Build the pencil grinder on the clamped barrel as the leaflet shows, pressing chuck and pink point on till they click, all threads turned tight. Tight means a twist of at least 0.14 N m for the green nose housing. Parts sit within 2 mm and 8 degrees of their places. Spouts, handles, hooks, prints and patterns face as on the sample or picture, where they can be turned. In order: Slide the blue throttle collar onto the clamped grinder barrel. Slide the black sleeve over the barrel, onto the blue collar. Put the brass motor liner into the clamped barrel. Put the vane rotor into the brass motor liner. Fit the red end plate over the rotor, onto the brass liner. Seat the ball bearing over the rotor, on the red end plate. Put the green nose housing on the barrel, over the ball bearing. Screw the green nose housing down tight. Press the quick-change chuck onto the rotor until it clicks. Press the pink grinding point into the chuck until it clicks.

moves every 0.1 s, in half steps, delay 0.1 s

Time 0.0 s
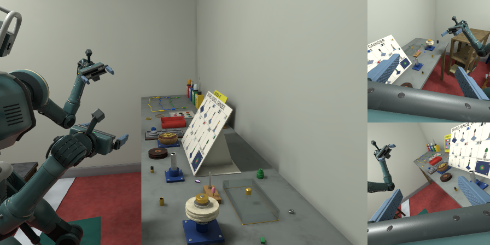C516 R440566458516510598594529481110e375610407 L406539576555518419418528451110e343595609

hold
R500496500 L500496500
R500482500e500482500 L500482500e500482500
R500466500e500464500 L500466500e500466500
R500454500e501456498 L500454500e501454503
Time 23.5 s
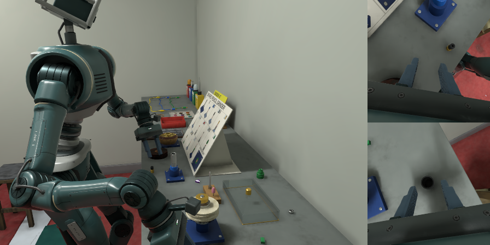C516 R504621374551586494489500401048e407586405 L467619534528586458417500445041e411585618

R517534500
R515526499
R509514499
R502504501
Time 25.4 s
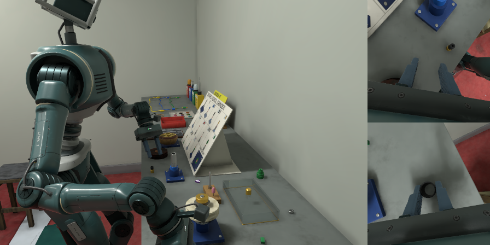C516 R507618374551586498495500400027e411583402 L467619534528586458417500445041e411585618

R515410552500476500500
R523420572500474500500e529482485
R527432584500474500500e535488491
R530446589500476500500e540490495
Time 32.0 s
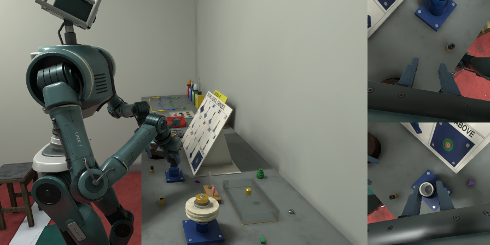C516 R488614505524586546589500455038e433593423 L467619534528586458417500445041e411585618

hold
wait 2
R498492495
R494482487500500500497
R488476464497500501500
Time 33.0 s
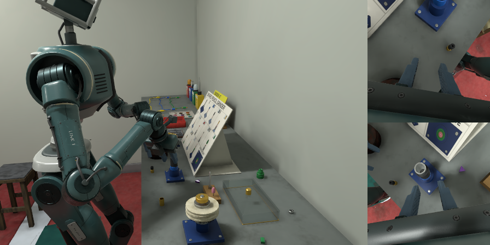C516 R484608490522587544589500455036e428585407 L467619534528586458417500445041e411585618

R478498407497500503500e443446427
R479500405495500502500
R479502405495500502500
R479506410
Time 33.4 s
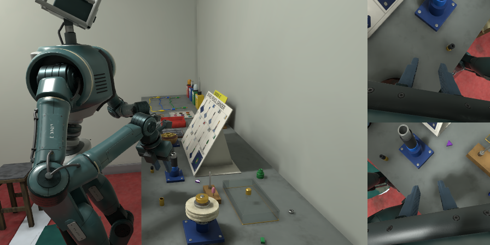C516 R479608469521589542589500455036e415571391 L467619534528586458417500445041e411585618

R481510417497500503500e450422450
R489518436495500502500
R495526460
R500526483497500501500
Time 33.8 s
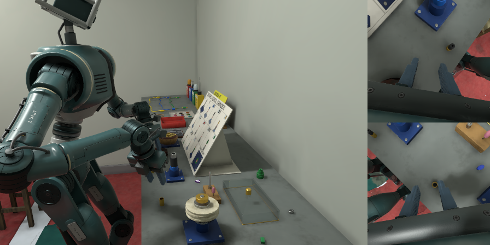C516 R476611453519590540589500455036e407559384 L467619534528586458417500445041e411585618

R503522499
R503514503
hold
hold
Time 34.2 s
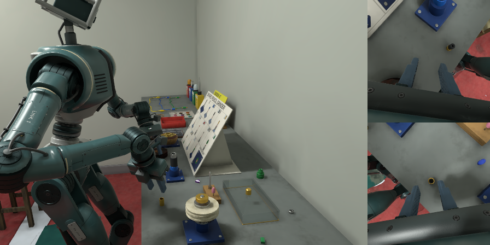C516 R476614453519590539590501455036e407561385 L467619534528586458417500445041e411585618

hold
R505512504
R509524510
R512534513
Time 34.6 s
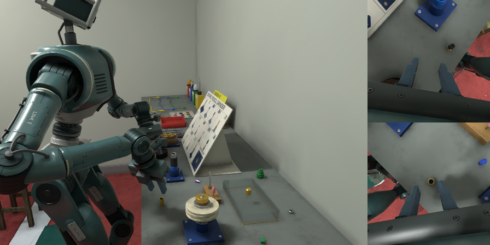C516 R477617454519590539589501455036e408563386 L467619534528586458417500445041e411585618

R512538515
R510534514
R507526511
R504514506
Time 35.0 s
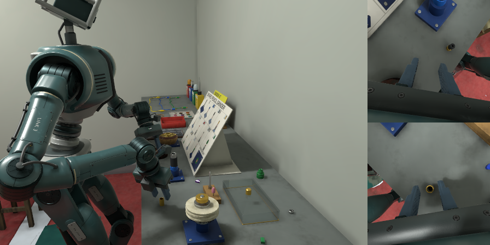C516 R479624456519590539590501455036e409570390 L467619534528586458417500445041e411585618

hold
hold
R498500499500500500464
hold
hold
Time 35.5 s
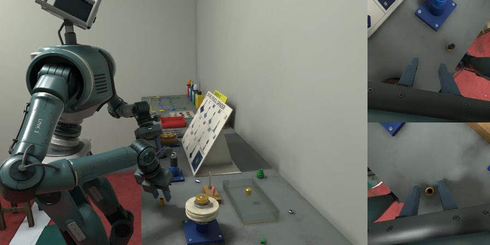C516 R479625457519590539590501455027e409570390 L467619534528586458417500445041e411585618

hold
hold
hold
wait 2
R500490500
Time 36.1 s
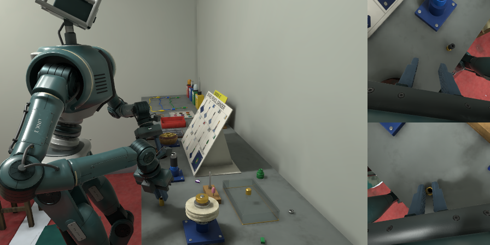C516 R479625457519590539590501455015e409570390 L467619534528586458417500445041e411585618

R501476504
R505458521
R507446539
R509442558
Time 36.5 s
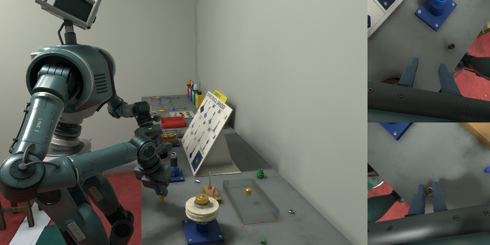C516 R480618460519590539589501455015e413571391 L467619534528586458417500445041e411585618

R512442572
R513446581
R515448584
R515450584501500503500
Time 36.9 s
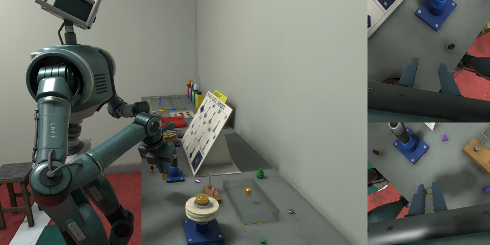C516 R482606476519590539589501455015e428580402 L467619534528586458417500445041e411585618

R515450584
R515456584e578524585
R514464579e573508575
R512480568e559492549 L500500500
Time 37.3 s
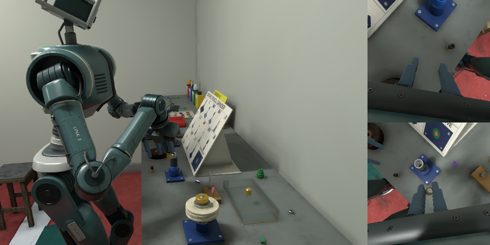C516 R485596494518590539589502455015e446585419 L467619534528586458417500445041e411585618

R510498548e536492530
R506514525
R502520511
R501514504
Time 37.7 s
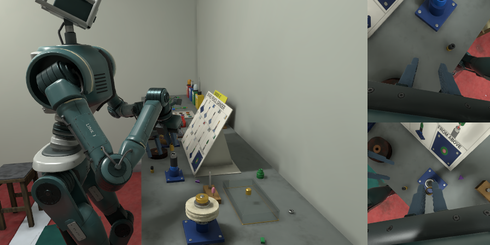C516 R487596503518590539589502455015e450585423 L467619534528586458417500445041e411585618

R500504500
hold
hold
R500500500
R503502503
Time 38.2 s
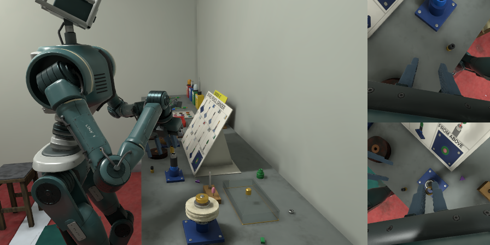C516 R487597503518590539589502455015e449585423 L467619534528586458417500445041e411585618

R504504508
R505504510
R505504510
R504506508501500498500
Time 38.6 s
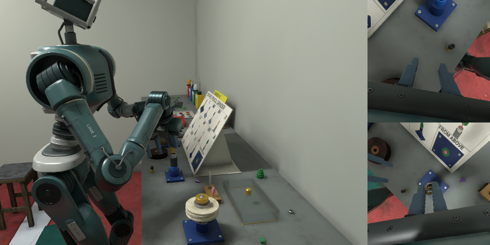C516 R488598505518590539589502455015e450585424 L467619534528586458417500445041e411585618

R501508504
R499510502
R500512500
R501512498
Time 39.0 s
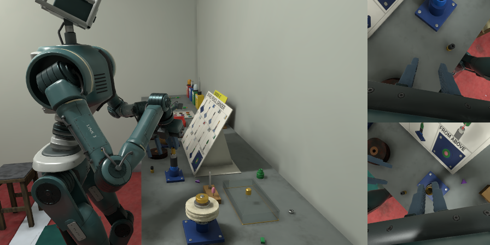C516 R488600506518590539589501455015e449586424 L467619534528586458417500445041e411585618

R501512498
R500512500
R500512500
R500510500
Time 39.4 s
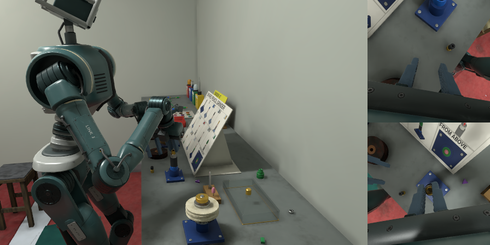C516 R488603506518590539589501455015e448586424 L467619534528586458417500445041e411585618

R500510500
hold
R500502500
hold
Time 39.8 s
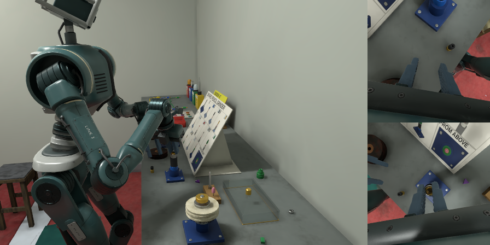C516 R488604506518590539589501455015e447586424 L467619534528586458417500445041e411585618

hold
R500500500500500500515
hold
hold
hold
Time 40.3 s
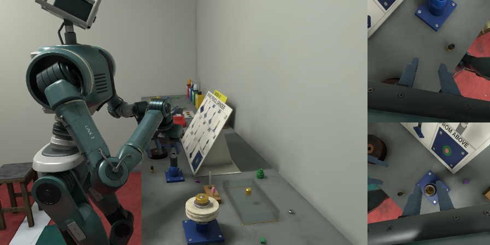C516 R488604506518590539589501455030e447586423 L467619534528586458417500445041e411585618

hold
hold
R498490495
R498482487500502500496
R510476467500506500500
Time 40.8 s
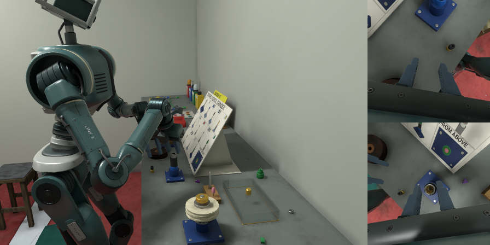C516 R488602504519590539589501455029e447586423 L467619534528586458417500445041e411585618

R525476449501508498500
R539484433503508499500
R551494423503508499500e482480451
R556502420501508498500e480480455
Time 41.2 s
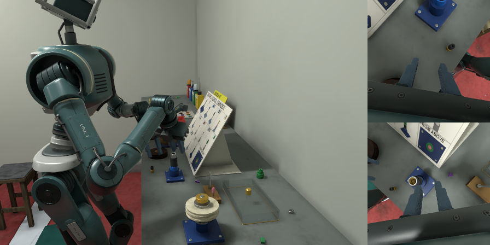C516 R496599491522589539586501449026e445582413 L467619534528586458417500445041e411585618

R559508419501508498500e481480459
R561512420503510499500
R560516428503510499500
R554520443501508498500
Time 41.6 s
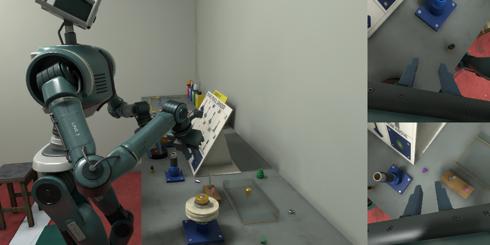C516 R509601474525589539583501444026e442577406 L467619534528586458417500445041e411585618

R544526461501508498500
R528524482501506498500
R513522498
R504514506
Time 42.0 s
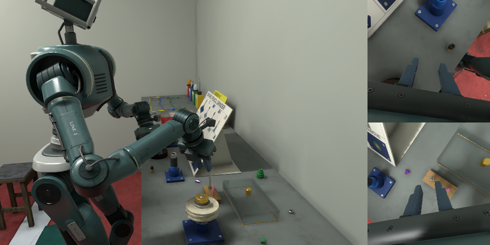C516 R515606469527588538581501441026e441577406 L467619534528586458417500445041e411585618

hold
hold
hold
hold
R508510503
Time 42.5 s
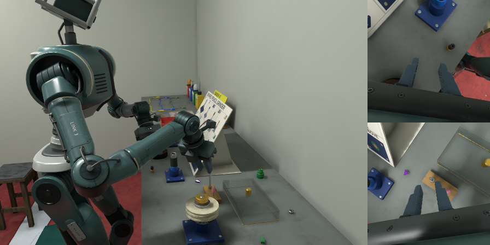C516 R516607469528588538580501441026e441578406 L467619534528586458417500445041e411585618

R514520507
R517530512
R518536515
R515532512
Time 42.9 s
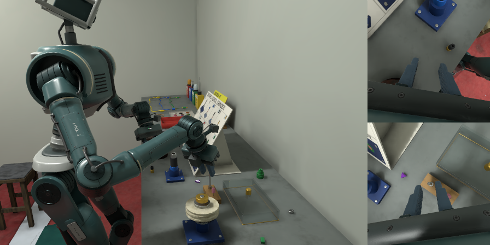C516 R519613471527588538580501441026e443580409 L467619534528586458417500445041e411585618

R509524510
R504514506
hold
hold
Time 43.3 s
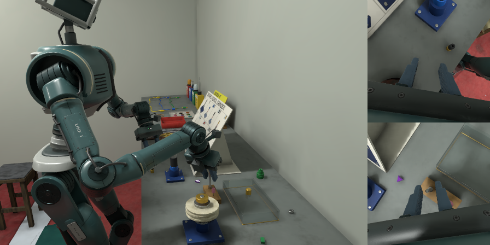C516 R520617473528588538580501441026e443581411 L467619534528586458417500445041e411585618

hold
hold
R500500500500502500474
hold
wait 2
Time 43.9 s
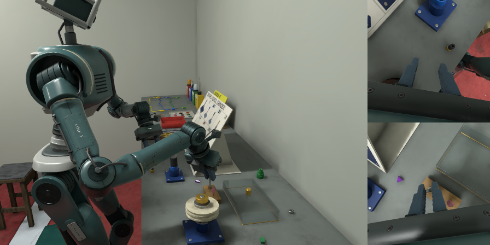C516 R520617473528588538580500440006e443581411 L467619534528586458417500445041e411585618

hold
hold
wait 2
R500486500
R500474500
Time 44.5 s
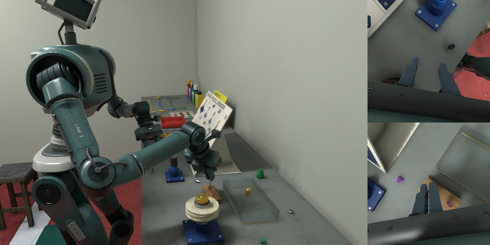C516 R520616473528588538580501440005e444581411 L467619534528586458417500445041e411585618

R499468502501498498500
R494466504
R478462515500496500500
R459460530500494500500
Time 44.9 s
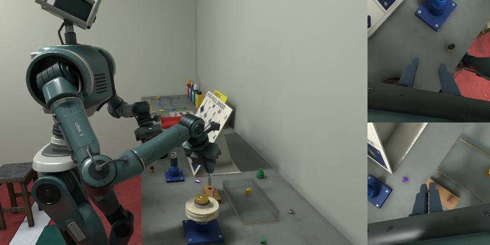C516 R518608474528588539581500441005e445579410 L467619534528586458417500445041e411585618

R441452545500492500500e500504506
R430446553499490502500
R425444556499490502500
R424444558500490500500
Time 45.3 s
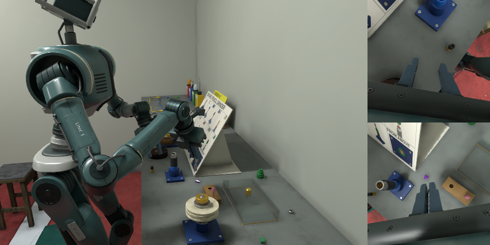C516 R504597485525588540585500447005e446579411 L467619534528586458417500445041e411585618

R424448558500490500500
R427454557500490500500
R439472550500490500500
R456492539500492500500
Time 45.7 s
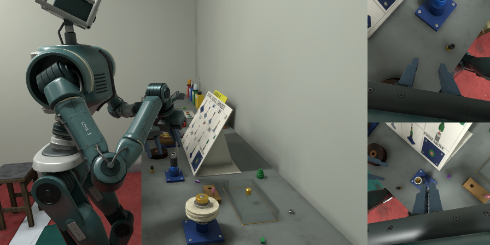C516 R489587497523588541588499453005e450581417 L467619534528586458417500445041e411585618

R476510525502494501500
R492520512
R499516504
hold
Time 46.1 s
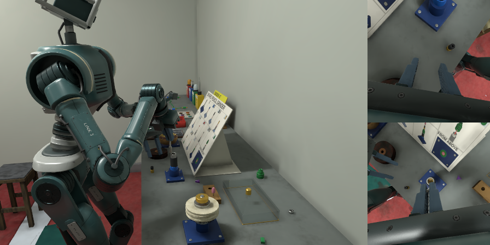C516 R486590501522588543589500455005e449582419 L467619534528586458417500445041e411585618

hold
hold
R508504513
R516508527497500501500
R515508524
